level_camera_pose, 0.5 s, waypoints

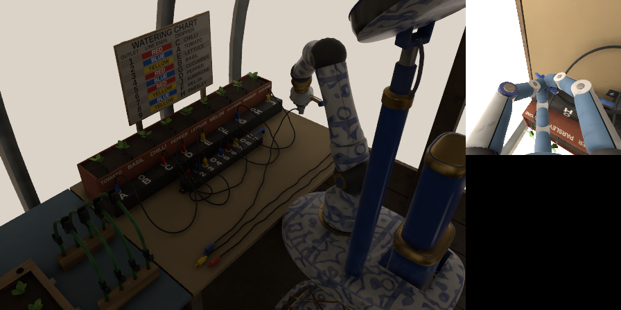R 262 898 1455, 14 86 49, -92 30 -26, 2, tips 0 -3 143, 11 4 146, -11 5 145. Base. Camera 1037, -1 62 79, 100 1 0
R566725614514586549408530474002t500500500i500500500m500500500 B500500500

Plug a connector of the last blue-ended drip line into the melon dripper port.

R534718609484577561402479501004t500511493i480490486m519491487
